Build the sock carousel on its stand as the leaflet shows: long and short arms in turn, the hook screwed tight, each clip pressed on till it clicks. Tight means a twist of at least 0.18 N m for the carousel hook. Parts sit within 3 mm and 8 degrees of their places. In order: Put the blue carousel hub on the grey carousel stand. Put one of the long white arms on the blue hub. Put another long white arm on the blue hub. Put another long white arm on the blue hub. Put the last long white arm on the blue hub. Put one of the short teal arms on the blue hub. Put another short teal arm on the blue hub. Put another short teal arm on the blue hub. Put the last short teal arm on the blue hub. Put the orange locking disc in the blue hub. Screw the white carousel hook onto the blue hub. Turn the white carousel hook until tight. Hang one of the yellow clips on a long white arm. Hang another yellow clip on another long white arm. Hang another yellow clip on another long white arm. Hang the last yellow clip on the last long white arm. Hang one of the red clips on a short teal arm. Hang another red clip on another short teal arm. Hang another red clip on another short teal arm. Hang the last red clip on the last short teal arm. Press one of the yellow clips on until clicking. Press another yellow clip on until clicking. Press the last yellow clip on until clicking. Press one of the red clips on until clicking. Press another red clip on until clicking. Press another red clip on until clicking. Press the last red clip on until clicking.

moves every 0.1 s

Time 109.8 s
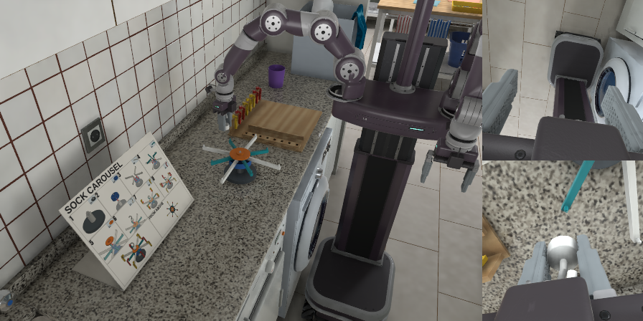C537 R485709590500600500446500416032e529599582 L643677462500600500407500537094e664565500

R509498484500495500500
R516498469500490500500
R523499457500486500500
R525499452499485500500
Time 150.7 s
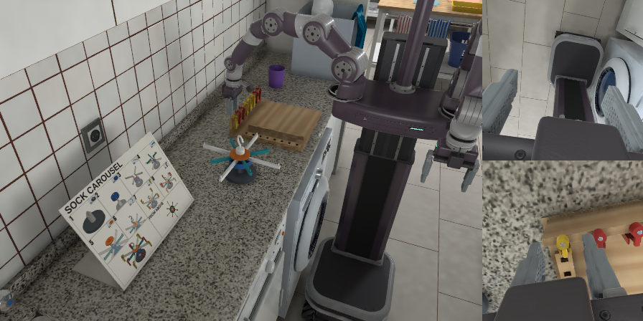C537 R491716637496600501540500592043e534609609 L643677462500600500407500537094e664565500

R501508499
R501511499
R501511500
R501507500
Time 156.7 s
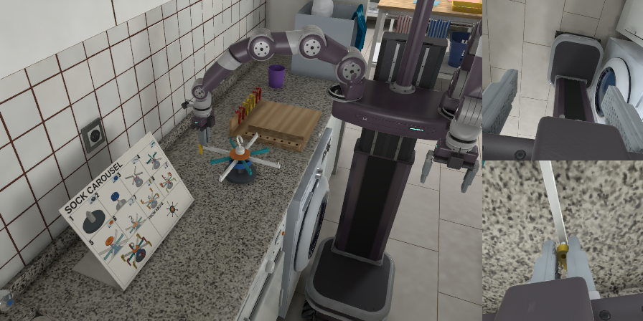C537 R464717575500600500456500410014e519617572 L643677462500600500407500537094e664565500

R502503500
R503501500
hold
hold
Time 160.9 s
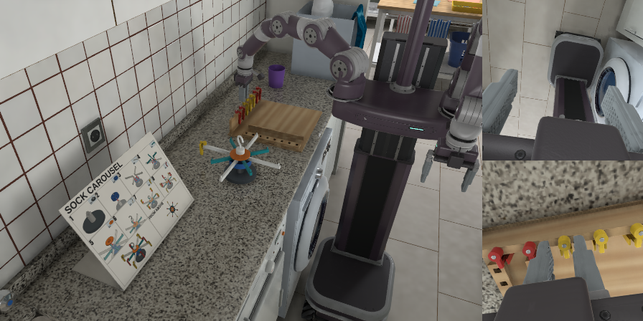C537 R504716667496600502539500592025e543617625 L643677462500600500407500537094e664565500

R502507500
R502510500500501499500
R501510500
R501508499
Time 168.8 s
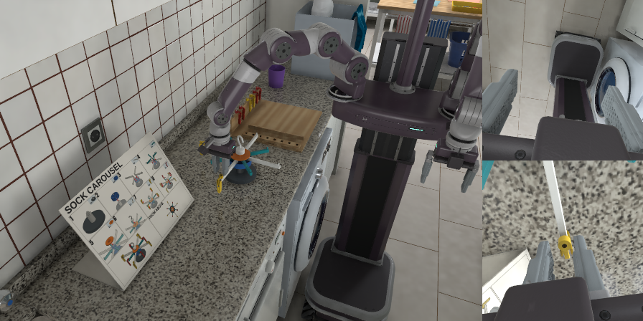C537 R483712524500600500591500458025e529605542 L643677462500600500407500537094e664565501

R494485542500484500500
R494493556501479500500
R497498563501476500500
R501499565501475500500
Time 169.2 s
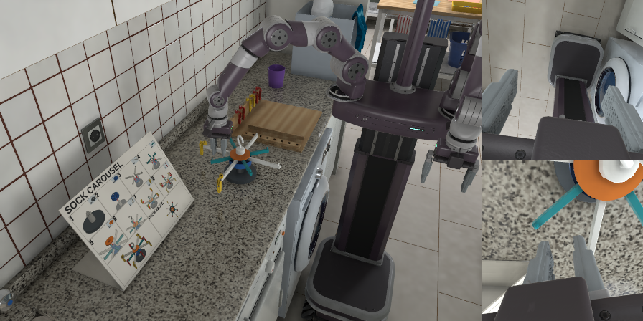C537 R480708546500600500599500487025e528600556 L643677462500600500407500537094e664565501

R506499563501475500500
R511498559502477500500
R514499552502480500500
R513499542501483500500
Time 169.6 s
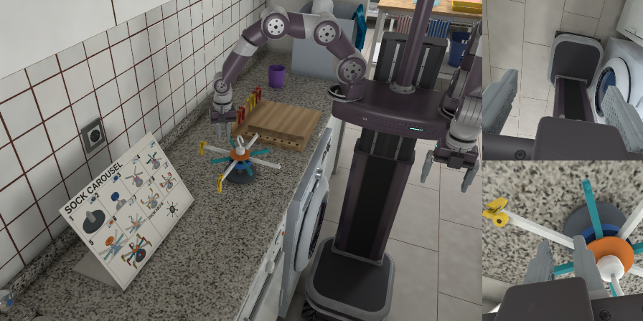C537 R484708572499600501598500522025e529597570 L643677462500600500407500537094e664565500

R511499531501488500500
R508500520501492500500
R505499510
R502499504501499500500
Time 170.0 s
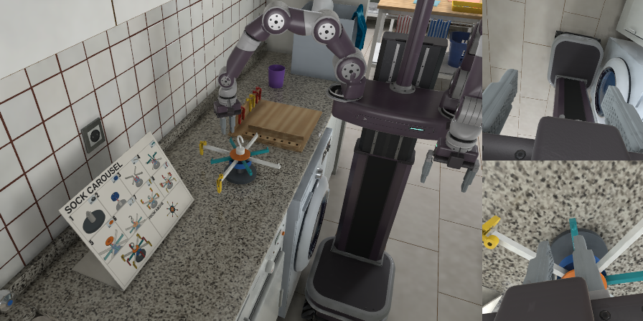C537 R487708582499600501594500535025e530596576 L643677462500600500407500537094e664565500

hold
hold
hold
B496500500
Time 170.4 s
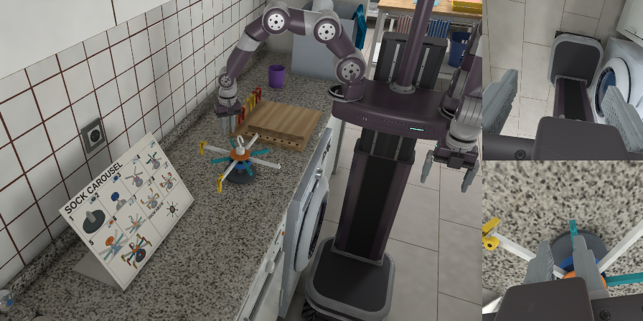C537 R487708582499600502594500535025e530596576 L643677462500600500407500537094e664565500

B485501500
B471502500
B458502499
B449502499
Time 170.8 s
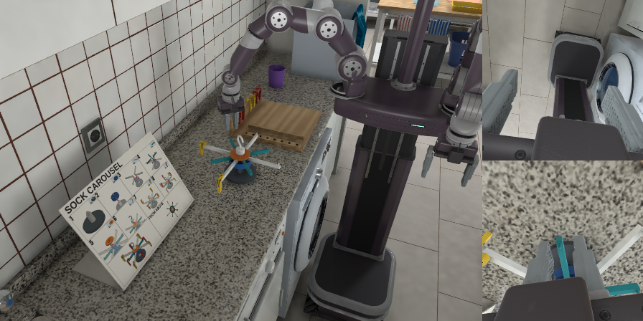C537 R492708592500600503594499535025e535596587 L648677472500600501407500538094e669565512

B445502499
B447503499
B455502500
B467501500
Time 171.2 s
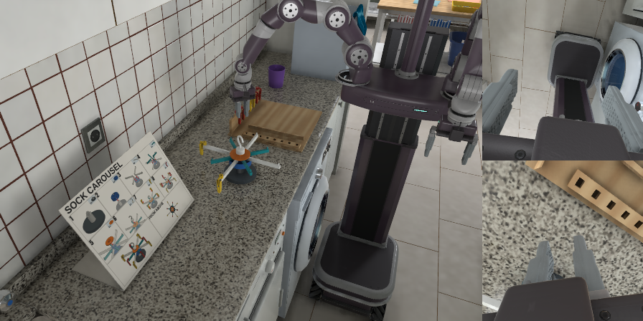C537 R502708615499600502594500535025e545596607 L658676495500600500407500538094e678565531

B482501500
hold
hold
hold
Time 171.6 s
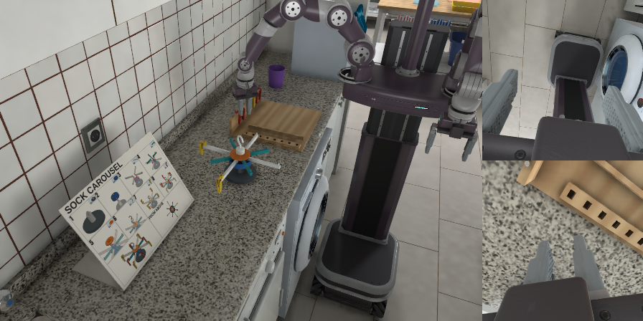C537 R504708617499600502594500535025e547596611 L660677497500600500407500538094e680566535

hold
hold
hold
hold
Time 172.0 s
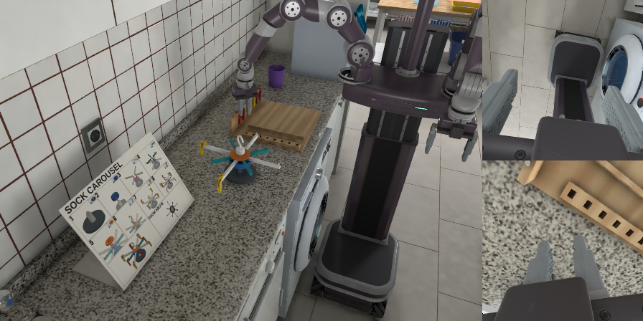C537 R504708618499600502594500535025e547596612 L660677498500600500407500538094e680565536

hold
hold
R502499508500497500500
R503498519500493500500
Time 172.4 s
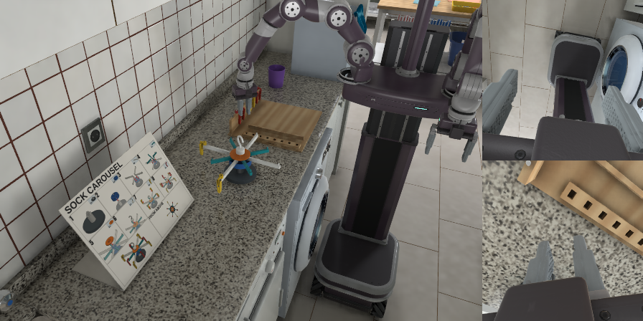C537 R504708619499600502593500536025e547596612 L659677497500600500407500538094e680565536

R503498534500487500500
R504499548500482501500
R505499557501478501500
R505499561501476501500
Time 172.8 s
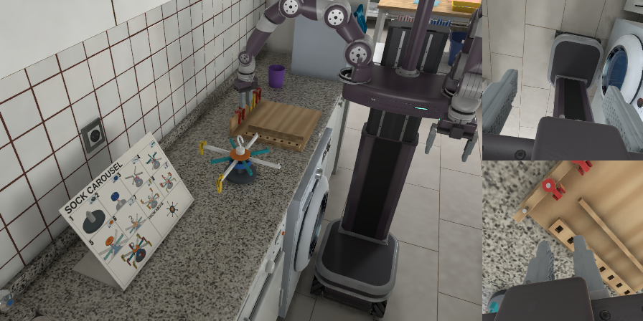C537 R505708638498600502581500559025e548597624 L660677497500600500407500538094e680565535

R505499562501475500500
R505499561502476500500
R506500558502477501500
R505503553501479501500
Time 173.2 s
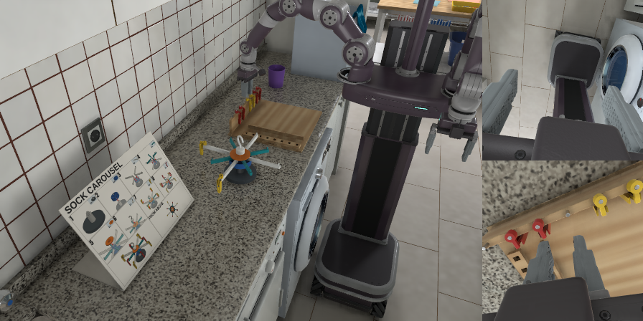C537 R507708665497600502554500584025e551601639 L660677498500600500407500538094e680565535

R504511539501485501500
R502518524501491500500
R501517511501496500500
R501512502
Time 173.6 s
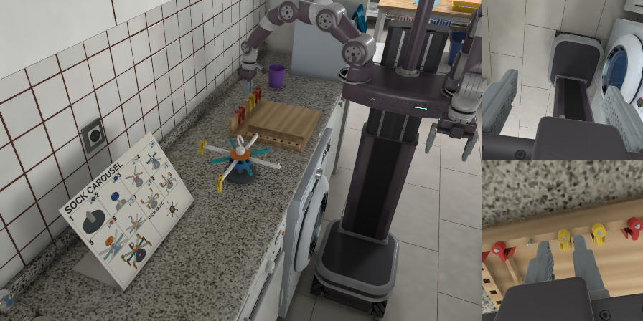C537 R508714677496600501540501592025e551610647 L660677498500600500407500538094e680565535

R501506498
hold
hold
hold
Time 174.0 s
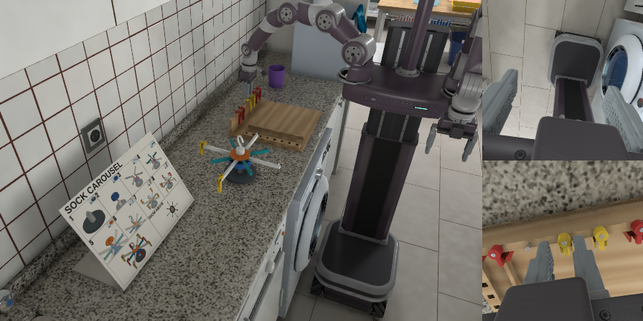C537 R508716677496600501540500592025e551611647 L660677497500600500407500538094e680565535

R500503501
R500508502
R501510502501500500500
R501510500
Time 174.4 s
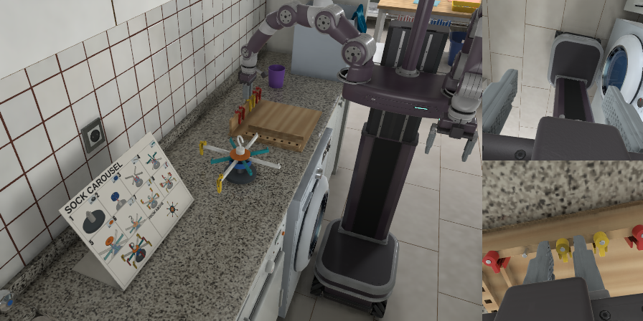C537 R508719678496600502540500592025e550613647 L660677498500600500407500538094e680565535

R501508499
R501505499
R501501500
hold
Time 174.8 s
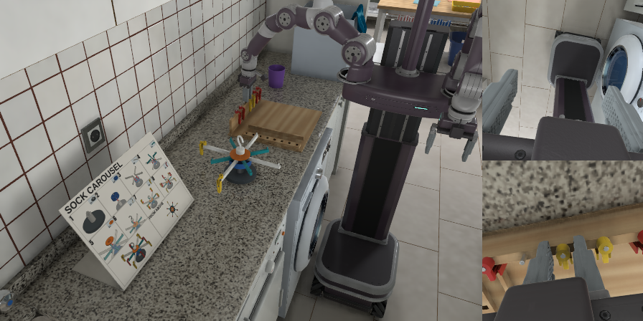C537 R508722677497600502540499592025e550616647 L660677498500600500407500538094e680565535

R501499500
hold
hold
hold
R501499499
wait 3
R501499500500500500475
hold
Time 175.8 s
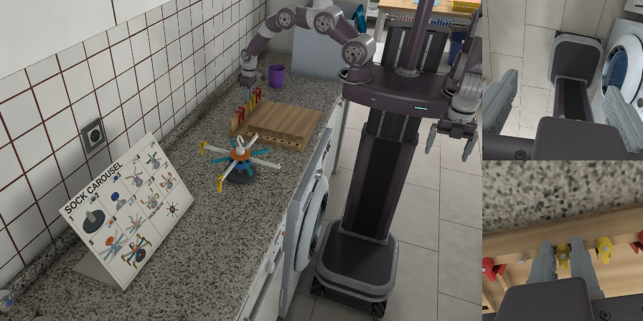C537 R508722677497600502540499592014e550616647 L660677498500600500407500538094e680565535

hold
hold
R501493499
R501483499
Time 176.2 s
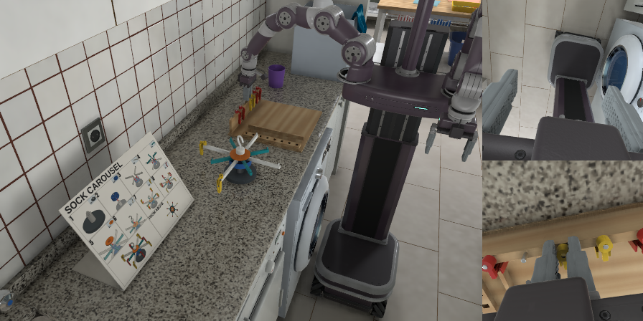C537 R508720677496600502540499592014e550615647 L660677498500600500407500538094e680565535

R501472497500498500500
R501462492500496500500
R502459479499489499500
R503461461499479499500
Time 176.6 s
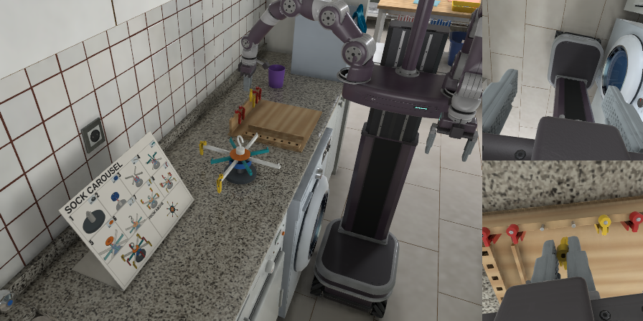C537 R508705671496600502528499596014e553602643 L660677498500600500407500538094e680565535

R504469447499472499500
R504481438499467498500
R505491434499465498500
R505496434499464499500
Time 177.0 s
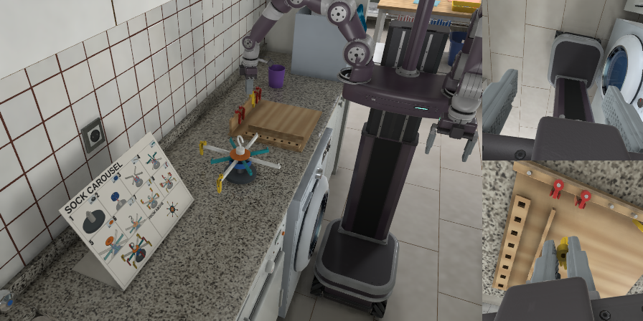C537 R509698644497600501478499598014e554590628 L660677497500600500407500538094e680565536

R505498434499464499500
R505499434499464499500
R506499434499464499500
R506499434500464499500
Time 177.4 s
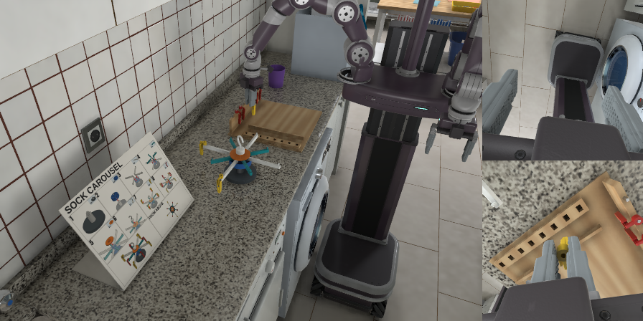C537 R510697615499600500431499572014e554586612 L660677497500600500407500538094e680565536

R505505440500467499500
R504516450499473499500
R503526466499481499500
R503532485499491500500
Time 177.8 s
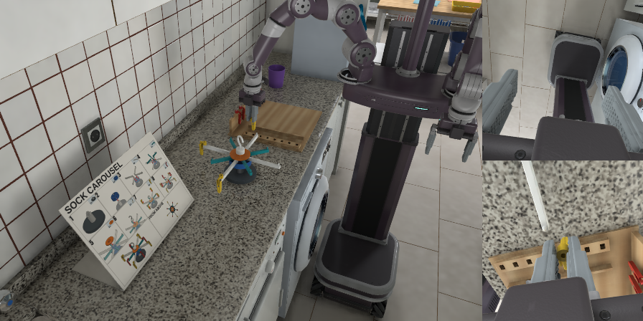C537 R511706596501600500410500543014e551590600 L660677497500600500407500538094e680565536

R502529497
R502520501
R502510501
R503503500
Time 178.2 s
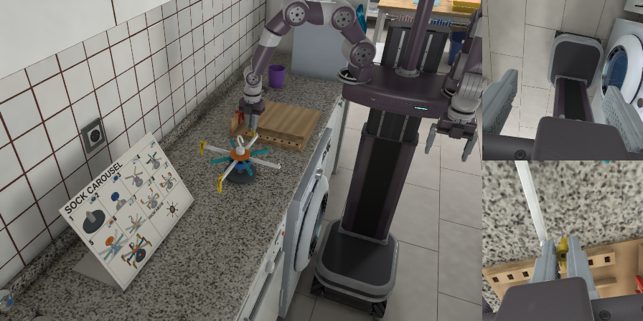C537 R511714596500600499410500543014e547597599 L659677497500600500407500538094e680565536

hold
hold
hold
hold
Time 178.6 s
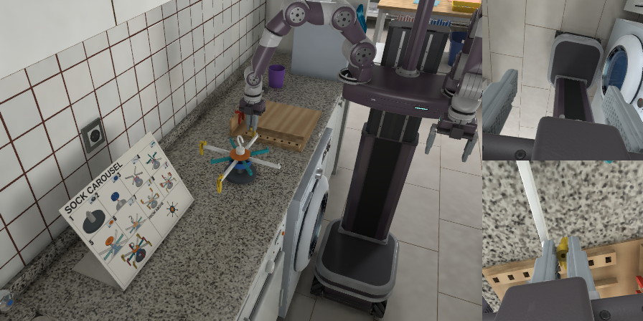C537 R511714596500600499410500543014e547597599 L659677497500600500407500538094e680565536

R501499501
hold
R502499501
hold
R501499501
hold
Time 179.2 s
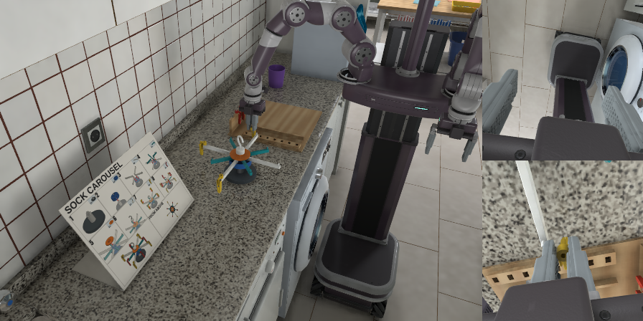C537 R511714596500600499410500543014e547597599 L660677497500600500407500538094e680565536

R503499500
R510499496499501501500
R516499493498501501500
R513500494
